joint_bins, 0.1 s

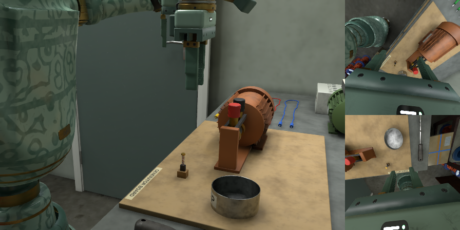R joints 113 31 -92 103 -114 112 -135, 468 -114 267, 0 0 -100, -17 -99 0, 36. L joints 108 51 -77 119 154 -132 42, 408 214 306, -1 0 -100, 98 22 -1, 85. Torso joints 295. Base. Camera 507 -705 383, -13 95 -29, 99 14 1

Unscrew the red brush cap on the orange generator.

124 126 127 124 125 124 132 60 120 122 133 122 124 126 90 186 128 128 128 128
